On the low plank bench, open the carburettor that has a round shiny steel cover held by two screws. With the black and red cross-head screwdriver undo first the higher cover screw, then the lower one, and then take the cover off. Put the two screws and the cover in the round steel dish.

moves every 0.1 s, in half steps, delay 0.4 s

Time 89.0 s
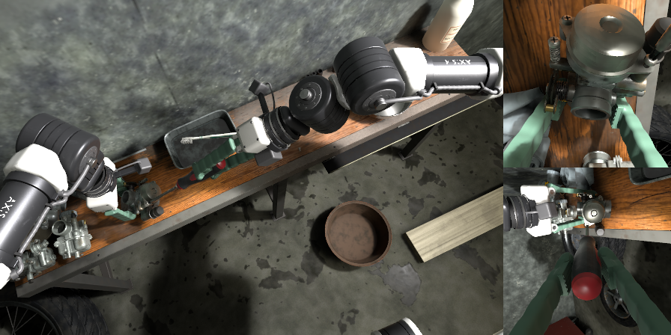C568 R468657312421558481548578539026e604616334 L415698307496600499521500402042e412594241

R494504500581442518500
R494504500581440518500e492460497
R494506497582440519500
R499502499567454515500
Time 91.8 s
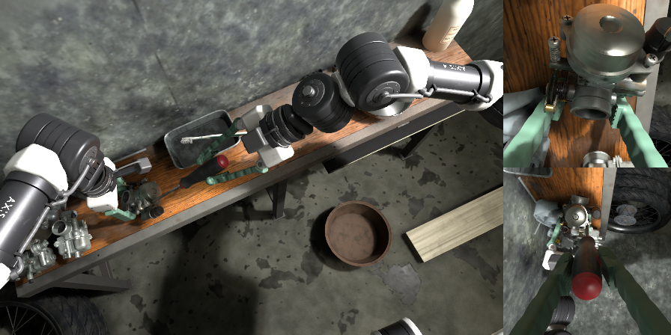C568 R470656312421559482543532416026e602628332 L415698307496600499521500402042e412594241

R500500500421558481500
R500500500422560482500
R500500500431552485500
R500500500460528492500
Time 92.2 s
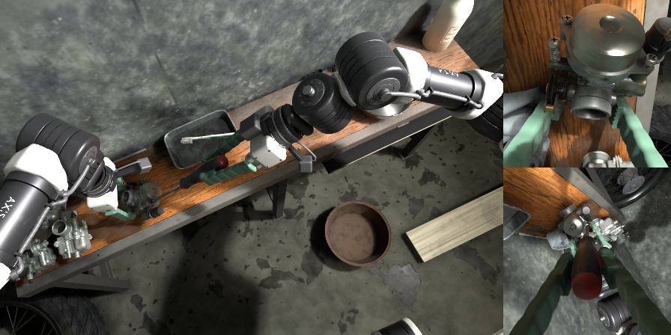C568 R470656312421559482496465406026e600634331 L415698307496600499521500402042e412594241

R500500500489508497500
hold
R499500501500500500500
R499502501
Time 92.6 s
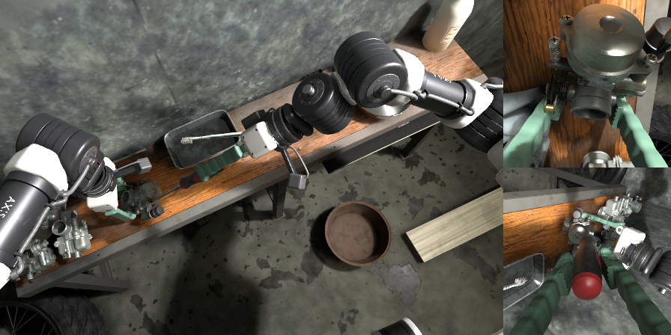C568 R470656312421558482456425450026e597640328 L415698307497600499521500402042e412594241

R499502501
R496504501
R493504501
R494504500
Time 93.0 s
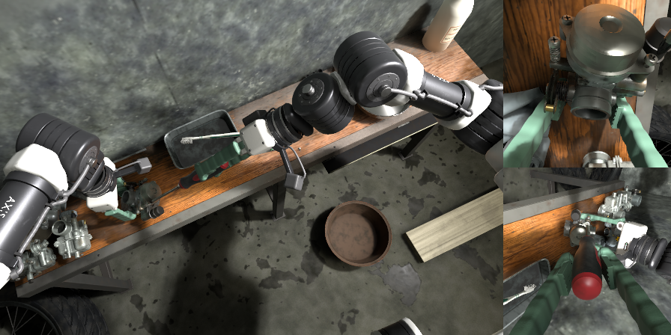C568 R469656312421559482453423456026e597640328 L415698307497600499521500402042e412594241

R496504499
R496504499508494503500
R496502499540472508500
R496502499567450515500
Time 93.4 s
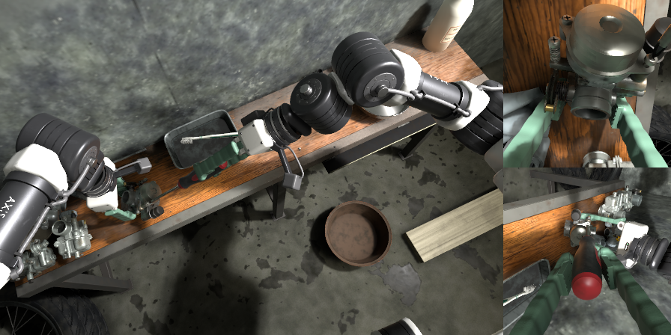C568 R469656312421559482453423456026e596640328 L415698307497600499521500402042e412594241

R496504499578442518500
R497504497579442519500
R497504497579440519500e513474510
R496504499581440518500
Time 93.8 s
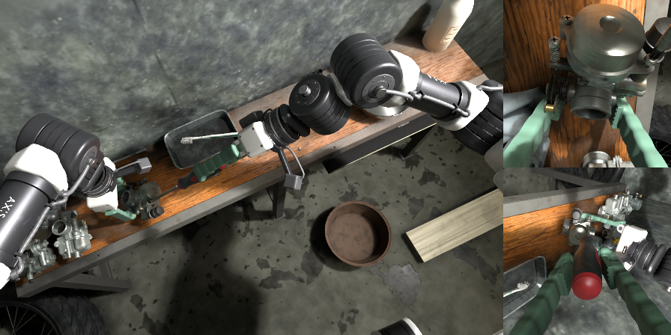C568 R468657312421558482457426449026e596639328 L415698307497600499521500402042e412594241

R496504499581440518500
R496504499581440518500
R496504499581440518500
R496504499581442518500e509468508
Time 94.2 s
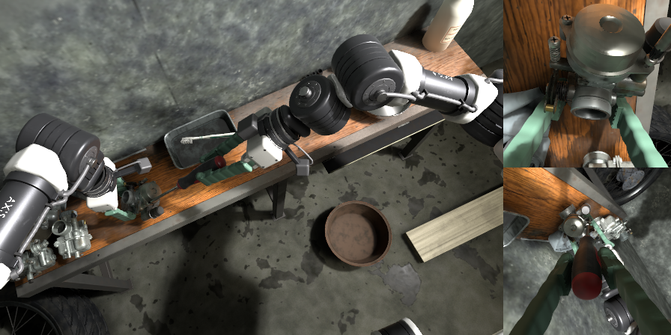C568 R468657312421558482503474404026e599634330 L415698307496600499521500402042e412594241

R497506497579442519500
R497506500581440518500
R496504499581440518500
R496504499581442518500e501466504
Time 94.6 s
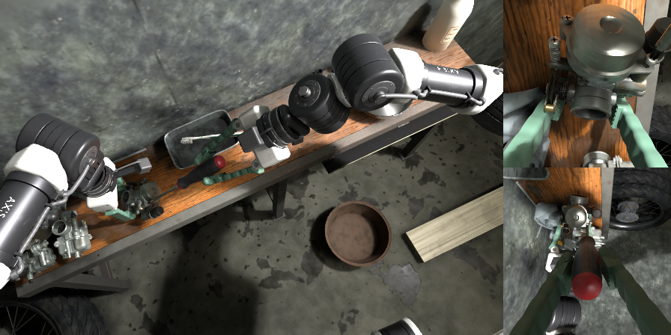C568 R468657312421558482545534417026e601628332 L415698307497600499521500402042e412594241

R496504499581442518500
R497504500581440518500
R497506500579440519500
R497506500579442519500e503468503
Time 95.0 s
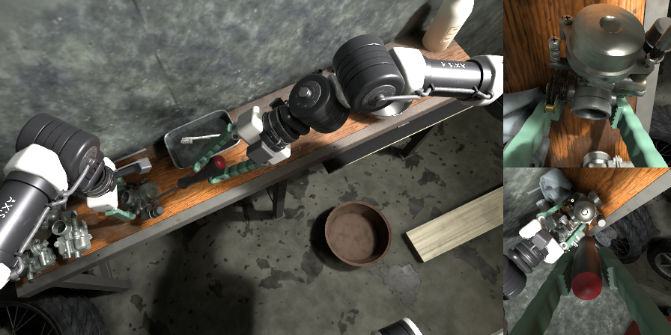C568 R468657312421558481561572468026e603622333 L415698307497600499521500402042e412594241

R496504499581442518500
R494502500581442518500
R496504499582442519500
R497504500582442519500e496466499
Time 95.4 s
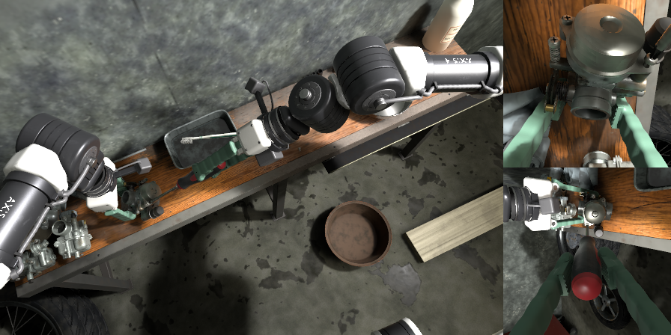C568 R468657312421558481548578541026e604615334 L415698307497600499521500402042e412594241

R496504501581442518500
R496504501581440518500
R497504500575444518500
R499502499547466513500
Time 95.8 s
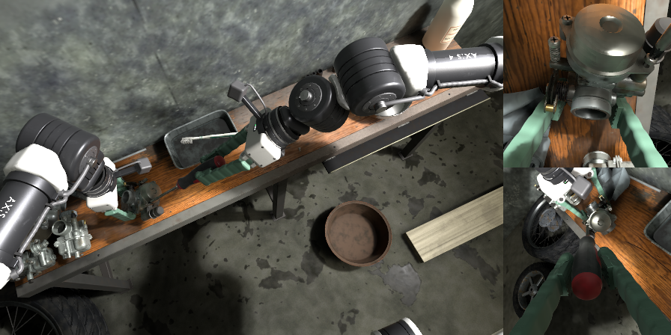C568 R468657312421558482503533594026e604608335 L415698307497600499521500402042e412594241

R500500500
R501496501503498500500
R506496503
R508494503
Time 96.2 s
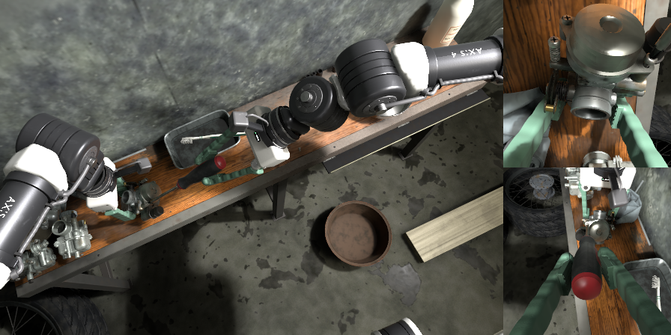C568 R468657312421558481460474588026e604602334 L415698307497600499521500402042e412594241

R506494503496504499500e508490500
R503496503467524493500e504506501
R500500500436546485500
R501502501422556482500
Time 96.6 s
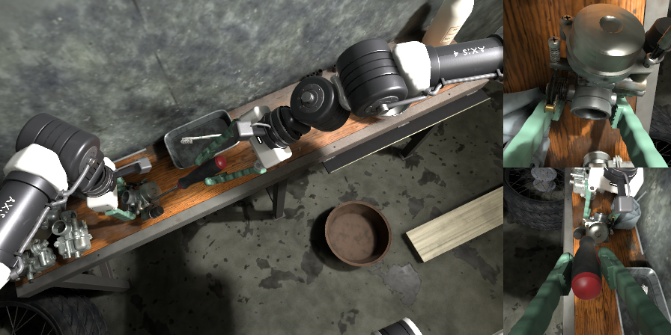C568 R469656312421559482456468584026e605600334 L415698307496600499521500402042e412594241

R500500500422558482500e501528501
R500500500422560482500
R499500499421558481500
R500502500421558481500
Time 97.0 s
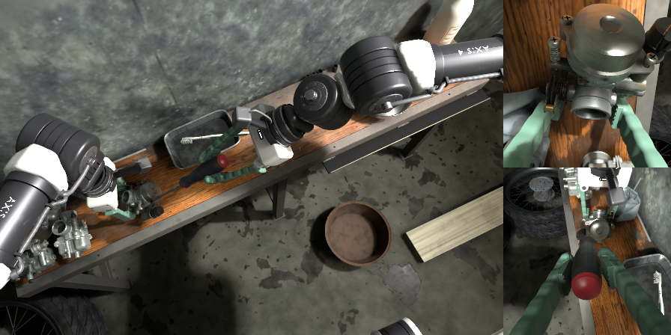C568 R470656312421559482472492596026e606602335 L415698307497600499521500402042e412594241

R499500501422558482500e496528499
R499500501422560482500
R500500500421560481500
R500500500421558481500
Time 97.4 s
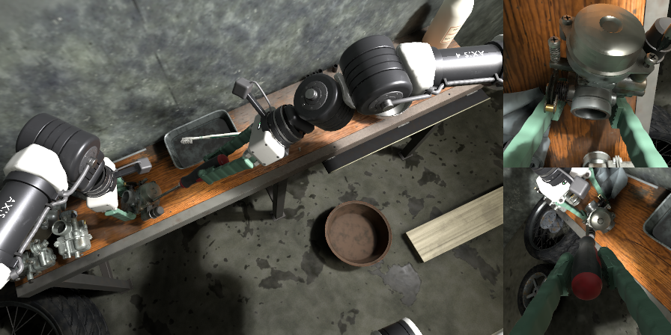C568 R470656312421559482517550585026e606609335 L415698307496600499521500402042e412594241

R499500501422558482500e497526497
R500500500422558482500
R500500500419558482500
R499500501419558482500
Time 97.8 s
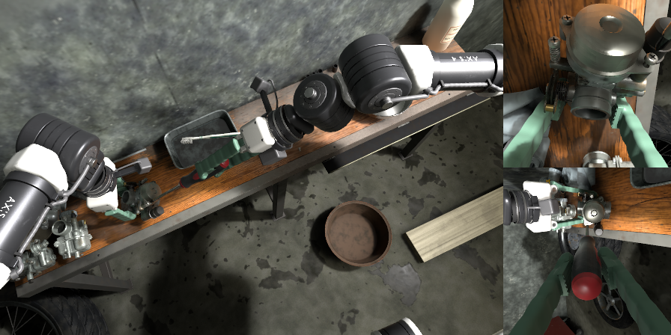C568 R470656312421559482553580528026e605616334 L415698307497600499521500402042e412594241

R500500500421558481500e493524496
R500500500422558482500
R500500500422560482500
R500502500421558481500e490524493
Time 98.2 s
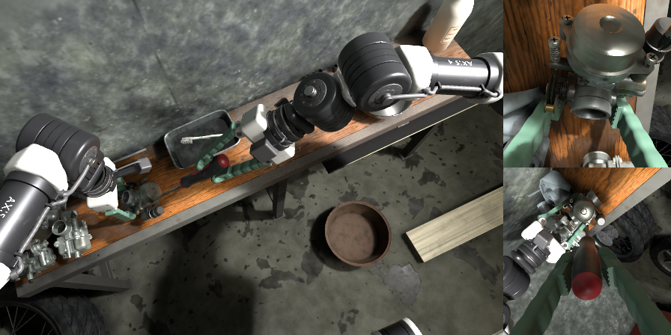C568 R470655312421558482560566455026e604622333 L415698307497600499521500402042e412594241

R499500499421558481500
R499500501421558481500
R499500501421558481500
R500502500421558481500
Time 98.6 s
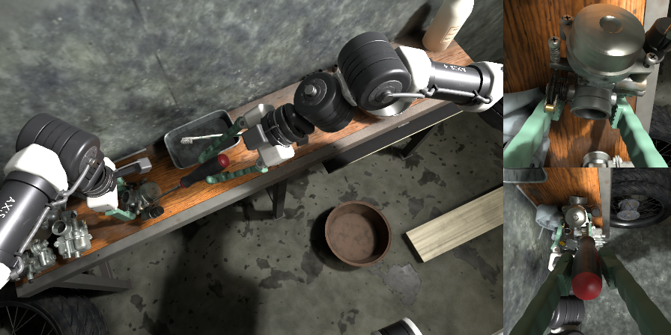C568 R470656312421558482533516407026e602629332 L415698307497600499521500402042e412594241

R500500500422560482500
R499500501424558483500
R500500500448538488500
R500500500480514494500
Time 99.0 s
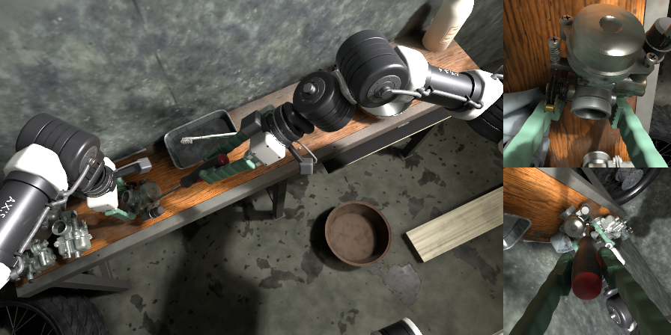C568 R470656312421559481489457411026e600634330 L415698307497600499521500402042e412594241

hold
R500502500500500500500
R500502500501500501500
R500500500524482507500
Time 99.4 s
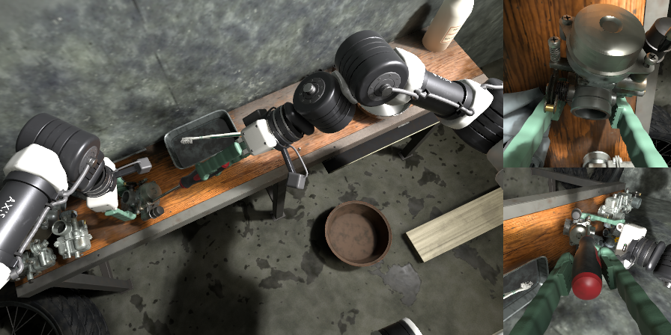C568 R470656312421559482454424454026e597639328 L415698307497600499521500402042e412594241

R499500501554460514500
R496502501548464511500
R494504500
R494504500
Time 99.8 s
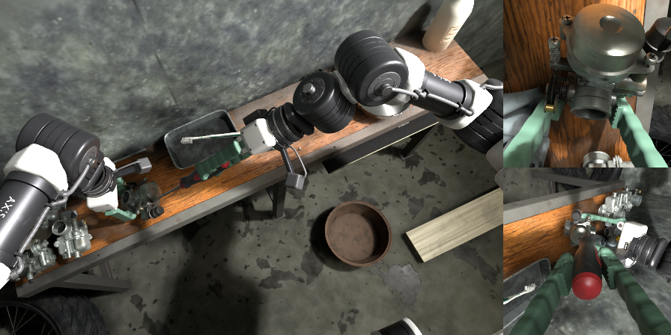C568 R470656312421559482453424455026e597640328 L415698307497600499521500402042e412594241

R494504500
R494504500
R496504499503498500500
R497504500527480507500
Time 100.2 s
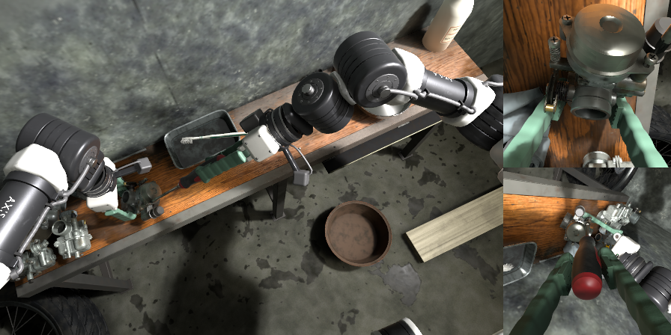C568 R469656312421559482471438427026e598638329 L415698307497600499521500402042e412594241

R497504500558458515500
R497502500575444518500
R496502499581442518500e509468511
R496502499581442518500
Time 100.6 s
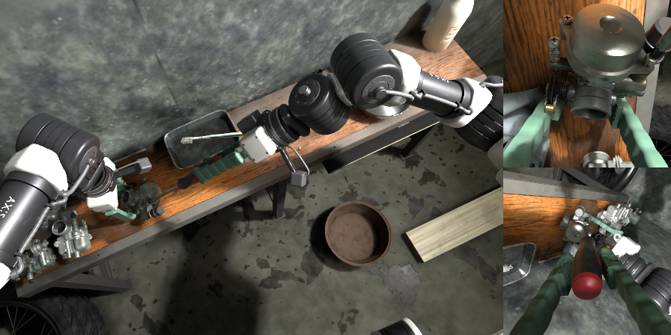C568 R468657312421559482471438427026e597638329 L415698307497600499521500402042e412594241

R497504500579442519500
R497504500579442519500
R496502499581442518500
R496502499581442518500e506462508
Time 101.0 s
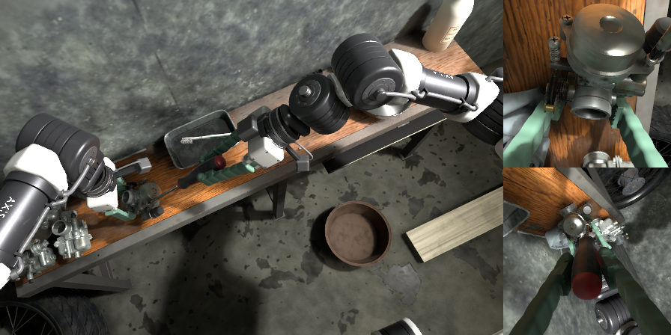C568 R468657312421558482509482402026e599633331 L415698307497600499521500402042e412594241

R497504500581442518500
R497504500581442518500
R497504500581442518500
R497504500581442518500
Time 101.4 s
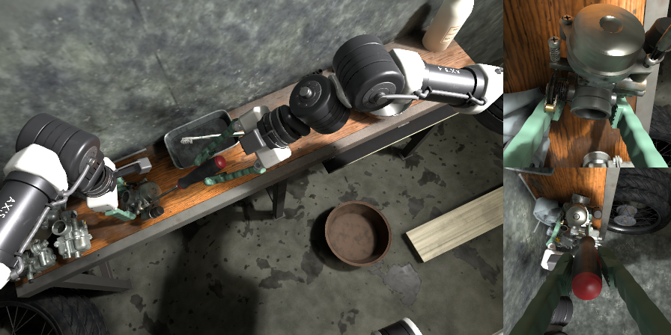C568 R468657312421558481545535417026e601628332 L415698307497600499521500402042e412594241

R497504500579442519500
R497504500581440518500e500466503
R497504500581442518500
R497504500581442518500
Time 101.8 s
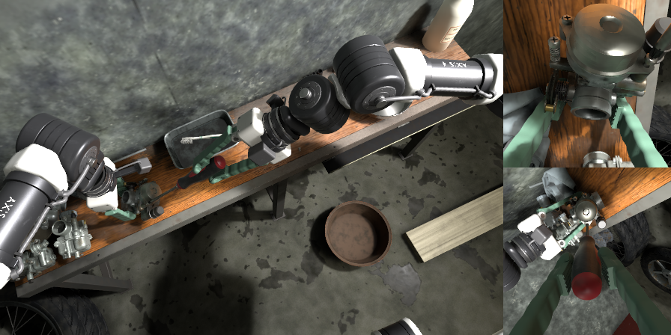C568 R468657312421558482561576477026e603621334 L415698307497600499521500402042e412594241

R497504500581442518500e499466501
R497504500581442518500
R497504500581442518500
R497502500581442518500e496464499
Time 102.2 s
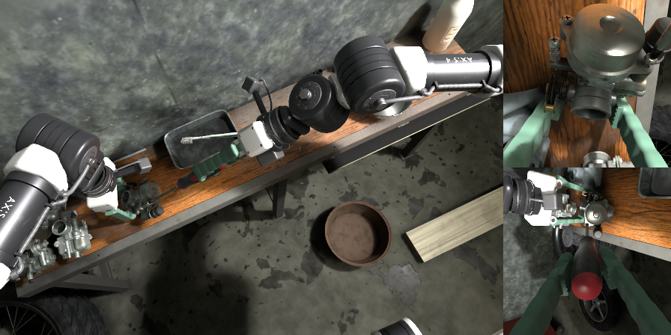C568 R468657312421558482539572558026e604614334 L415698307497600499521500402042e412594241

R497502500581442518500
R497502500581442518500
R497504500579442519500e494466497
R497504500579442519500
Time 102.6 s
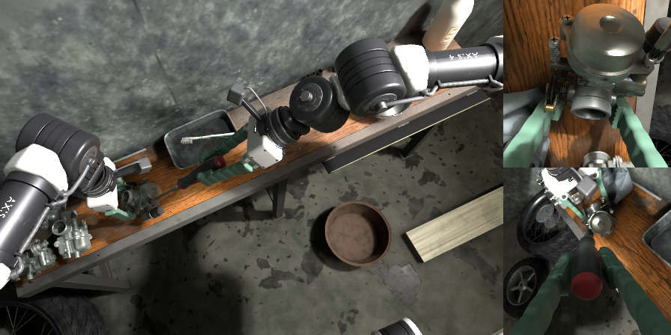C568 R468657312421558482502533595026e605608335 L415698307497600499521500402042e412594241

R497502500559456514500
R500498500528480506500
R503496500
R506498500
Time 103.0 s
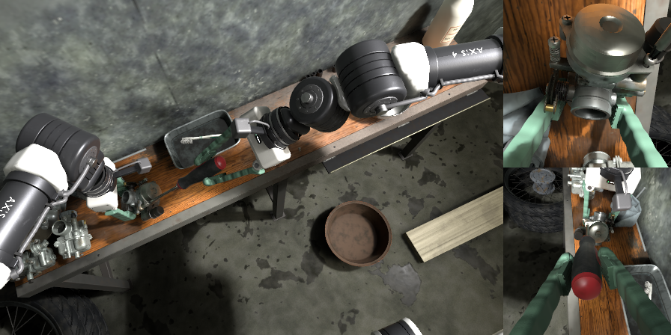C568 R468657312421558482459472587026e604600334 L415698307497600499521500402042e412594241

R506496503
R506494503
R504496501477516494500
R503498500443540486500
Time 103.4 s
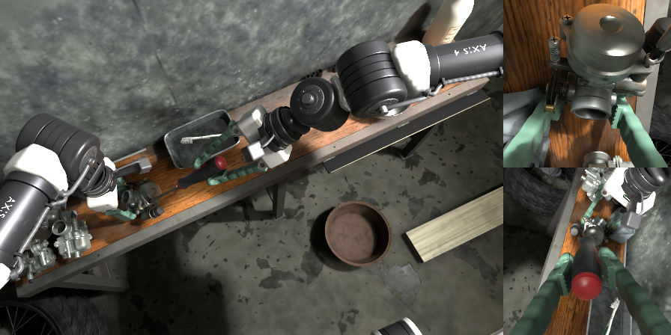C568 R468656312421558482444442559026e604596334 L415698307497600499521500402042e412594241

R501500501425556482500
R500500503422558482500e503528503
R500500500422558482500
R500500500422558482500
